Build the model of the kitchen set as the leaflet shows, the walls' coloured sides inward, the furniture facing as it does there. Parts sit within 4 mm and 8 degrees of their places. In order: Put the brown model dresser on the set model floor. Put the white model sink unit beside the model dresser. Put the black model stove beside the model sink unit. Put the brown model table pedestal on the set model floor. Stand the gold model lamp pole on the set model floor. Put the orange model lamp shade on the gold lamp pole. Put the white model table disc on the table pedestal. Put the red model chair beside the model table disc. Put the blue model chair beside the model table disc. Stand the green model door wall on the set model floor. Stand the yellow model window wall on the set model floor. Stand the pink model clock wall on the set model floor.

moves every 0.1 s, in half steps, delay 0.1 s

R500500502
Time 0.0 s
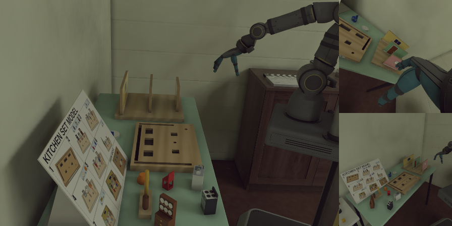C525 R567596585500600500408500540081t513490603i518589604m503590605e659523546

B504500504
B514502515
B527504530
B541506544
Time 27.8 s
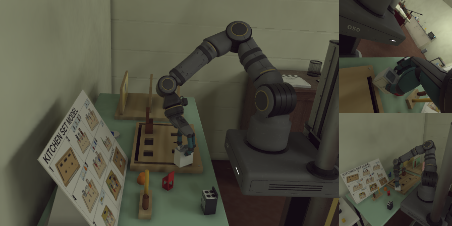C525 R518633480500600500552500415029t512518604i518559605m504560605e563548531

R476496534500548500500
R474494532500548500500
R476494532500548500500
R476494532500546500500
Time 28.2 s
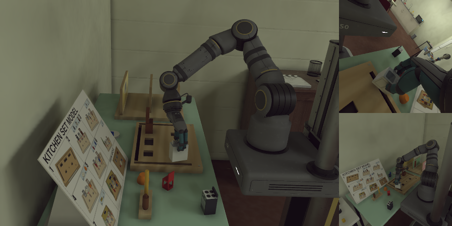C525 R513632486500600500525500403029t512518604i518559605m504560605e568546532

R476496532500546500500
R474496532500546500500
R474496532500548502500
R476494534500548502500
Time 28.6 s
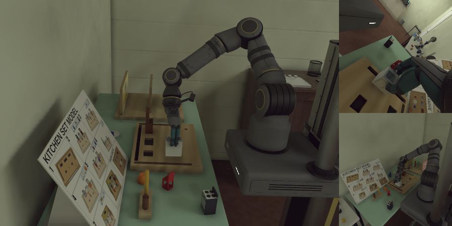C525 R509632491500600500496500400029t512518604i518559605m504560605e573544532

R476494534500548500500
R476494532500546500500
R474496532500546500500
R476496532500546502500
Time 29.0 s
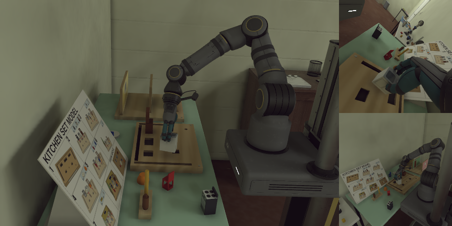C525 R505631497500600500467500405029t512518604i518559605m504560605e576542531

R476494532500548500500
R476494532500548500500
R474494532500548500500
R474496534500548502500
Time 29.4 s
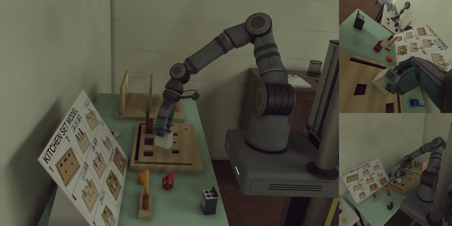C525 R501630503500600500441499419029t512518604i518559605m504560605e579539529

R476496532500546502500
R476496532500546502500t502516496m500494498
R476494532500546500500
R474494532502548500500
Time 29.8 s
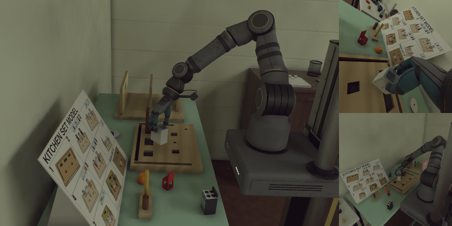C525 R496629509499600500421499439029t512518604i518559605m504560605e579537526

R474494532502548500500
R474494532500548500500
R476494532500548502500
R476496532500546502500
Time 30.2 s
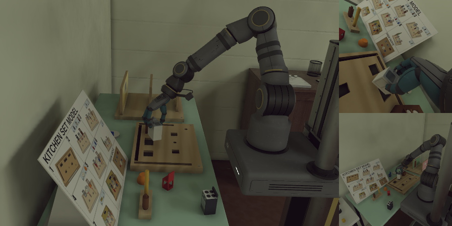C525 R493629514499600500408499462029t513518604i518560605m503560605e578534522

R476498530500546500500
R478502529500542500500
R483516521500530500500
R491530511502516500500
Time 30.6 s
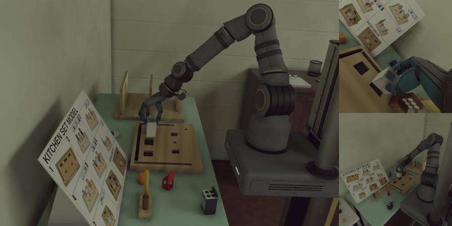C525 R488628520499600500401499489029t513518604i518560605m503560605e574531516

R496528504
R500516502
R500504500500500500500
hold
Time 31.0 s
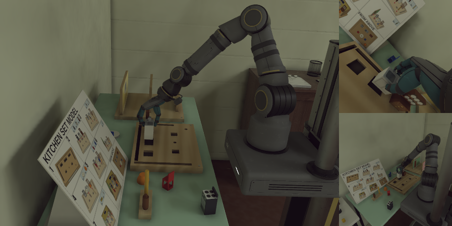C525 R487633521499600501400499496029t513518604i518560605m503560605e570532517

hold
hold
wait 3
R500512500500502498500
R502524500500504498500
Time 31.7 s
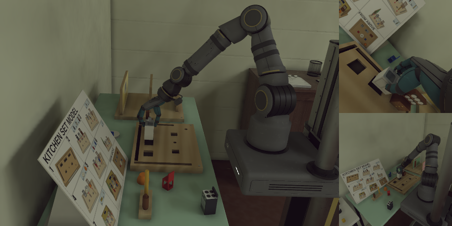C525 R487633521499600501400499496029t513518604i518560605m503560605e570532517

R502530500
R500526500
R500520500
R498516500
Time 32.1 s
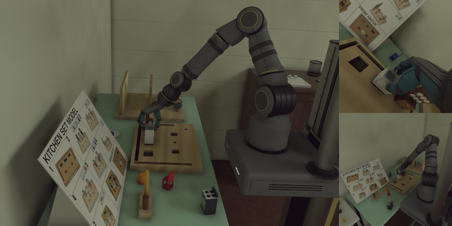C525 R488638521499600501400499498029t513518604i518560605m503560605e568534519

R500514502
R500512500
R500508500
hold
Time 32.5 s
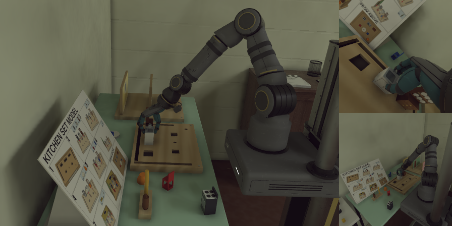C525 R488640521499600501400499498029t513518604i518560605m503560605e567536520

hold
Rt501512497i500492498m500496499
Rt500504500i500497500m500499500
Rt500499500i500501500m500501500
Rt500499500i500501500m500501500
Rt500498500i500502500m500502500
Rt500498500i500502500m500502500
Rt500495500i500506500m500506500
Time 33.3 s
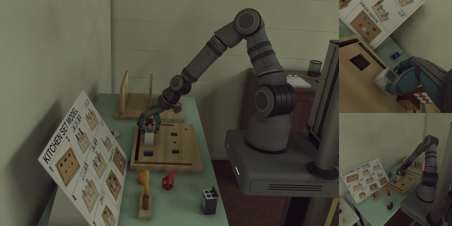C525 R488640521499600501400500498034t513516605i518562605m503562605e567536520

hold
hold
hold
hold
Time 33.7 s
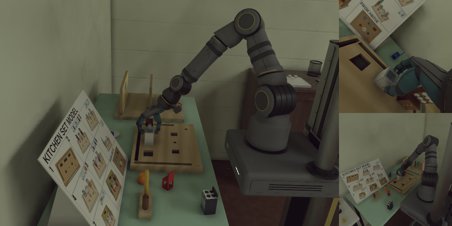C525 R488640521499600501400500498043t512511604i518567605m503568605e567536520

hold
R500472498
R502446496500498500500t500498500i500502500m500502500
R507430488500488500500
R511438479500474500500
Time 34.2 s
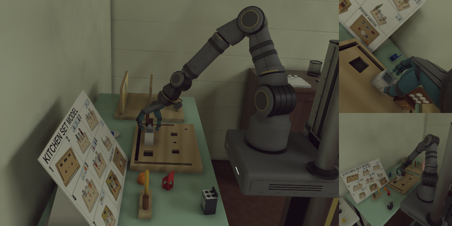C525 R488635521499600501400499497045t512511605i518568605m503569605e569534518

R516460469500462500500
R521480461500456500500
R523494457500454500500
R523500457500454500500
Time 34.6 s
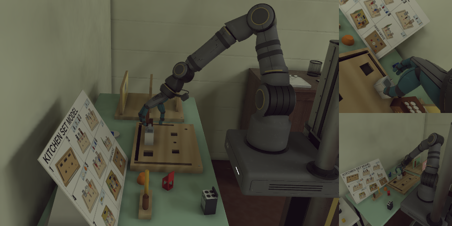C525 R492628514499600501404500471047t512510605i518569605m503569605e577532519

R523500457498452500500
R523502457498452500500
R525500458500452500500
R525502458500454498500
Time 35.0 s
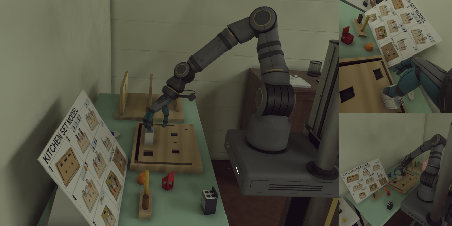C525 R496628506499600501417499445047t512510605i518569605m503570605e579535524

R525500458500454498500
R523502457500452498500
R523500457498452500500
R523500457498452500500
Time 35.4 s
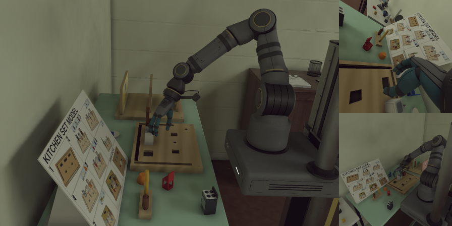C525 R500628499499600501436500423047t512510605i518569605m503570605e579537527

R523500457498454500500
R523500457500454500500
R525502458500454500500
R525500456500452500500
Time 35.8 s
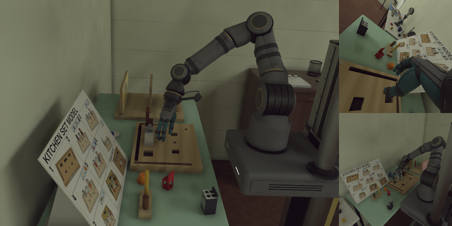C525 R505628491499600500460500408047t512510605i518569605m503570605e577540529

R523500457500452498500
R523500457500452498500
R523502457500454498500
R525502458500454500500
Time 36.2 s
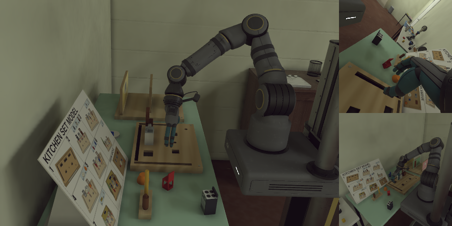C525 R509629483499600500489500401047t512510605i518569605m503570605e573542530

R525500458500454500500
R525500458500452500500
R523500455500452500500
R523500455500452500500
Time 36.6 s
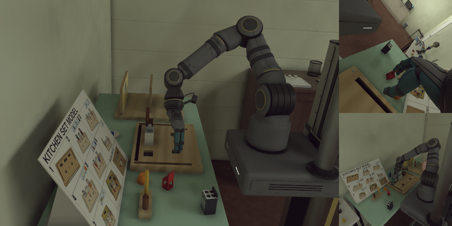C525 R513629476499600500518500402047t512510605i518569605m503570605e568544530

R523500457500454500500
R523500457500454498500
R523500457500454498500
R523500457500452498500
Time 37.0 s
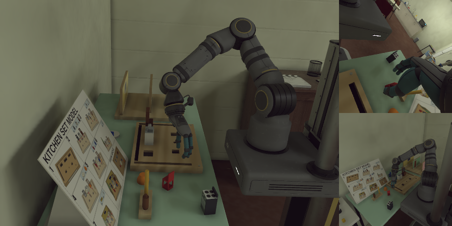C525 R518629468500600500545500411047t512510605i518569605m503570605e561546528

R525500458500452500500
R525500458500452500500
R525500458500454500500
R523500457500454500500
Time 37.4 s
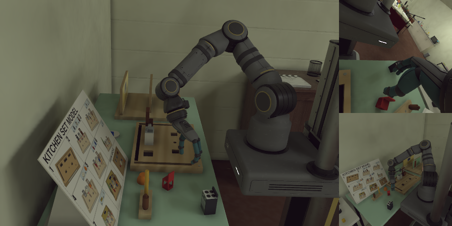C525 R522629460500600500569500428047t512510605i518569605m503570605e553547524

R523500457500454500500
R525500456500452500500
R525500458500452500500
R525500458500454500500
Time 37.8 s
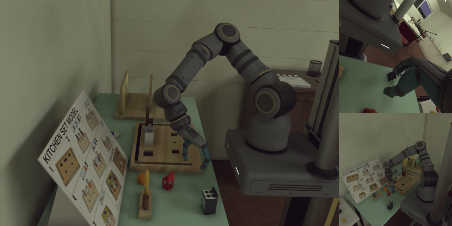C525 R526629452500600500587500451047t512510605i518569605m503570605e546549518

R523500457500454500500
R525500458500454498500
R525500458500452498500
R525500458500452500500
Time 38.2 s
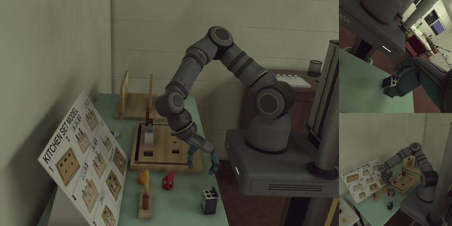C525 R531629445500600500598500478047t512510605i518569605m503570605e538552510

R525502458500452500500
R523502457500454500500
R523506461500456500500
R520512465500460500500
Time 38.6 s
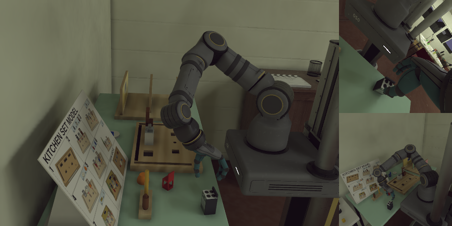C525 R535630437500600500600500507047t512510605i518569605m503570605e533554500

R514526477500472500500
R507538488
R502532496
hold
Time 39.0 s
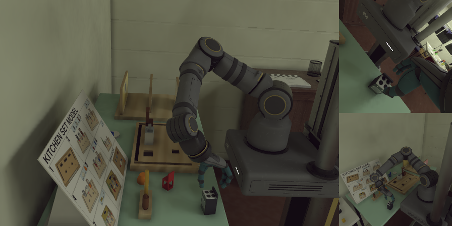C525 R537635434500600501598500519047t512510605i518569605m503570605e530558495

hold
hold
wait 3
R500518502
R498534504498498500500
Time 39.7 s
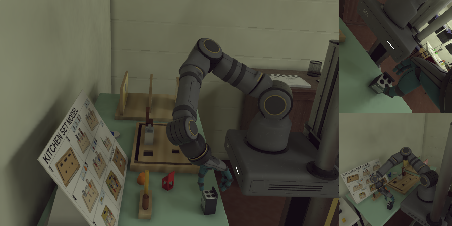C525 R537636434500600501598500519047t512510605i518569605m503570605e529558494

R498546504
R498540502
R500528502
hold
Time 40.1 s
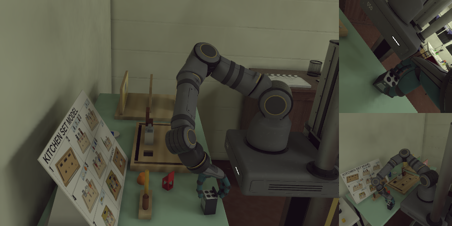C525 R536644434500600500598500520047t512510605i518569605m503570605e528562493

hold
Rt500503500i500497500m500497500
Rt500509500i500492500m500491500
Rt500506500i500493500m500493500
Rt501506499i500497499m500498499
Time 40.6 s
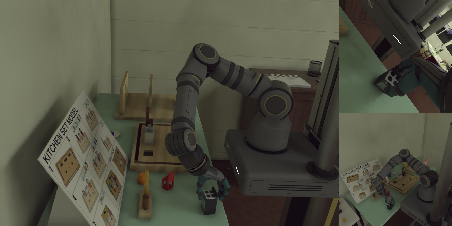C525 R536644434500600500598500520038t512514605i518565605m503564606e528562493

Rt501511498i500493499m500497499
Rt501517496i500490498m500495498
Rt501515497m500495499
Rt501514497i499490498m500495499
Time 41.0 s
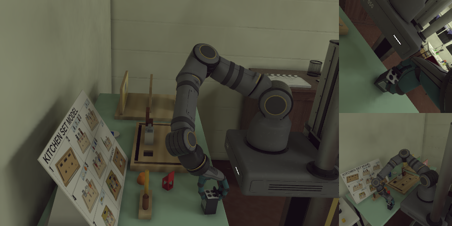C525 R536644434500600500598500520030t513519604i518561605m503562605e528562493

Rm500494499
hold
Rt501515497
hold
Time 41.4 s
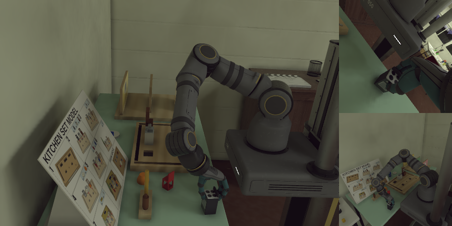C525 R536644434500600500598500520029t513519604i517561605m503561605e528562493

R500494500
R498472502
R498446504
R493422510500508500500
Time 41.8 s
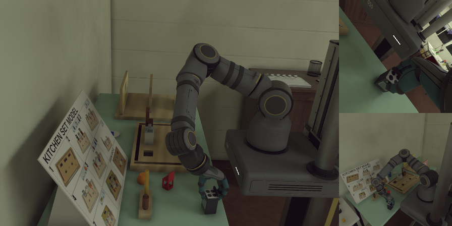C525 R536642434500600500598500520029t513519604i517561605m503561605e529560494

R491416515500518500500
R484434523500532500500
R482458527500540500500
R478480531500546498500
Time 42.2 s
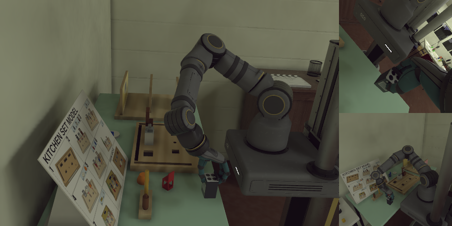C525 R535629437500600500600500507029t513519604i517561605m503561605e534553501

R476490530500546498500e525492550
R476494532500546500500e525494548
R476496532500546500500
R476496534500548500500
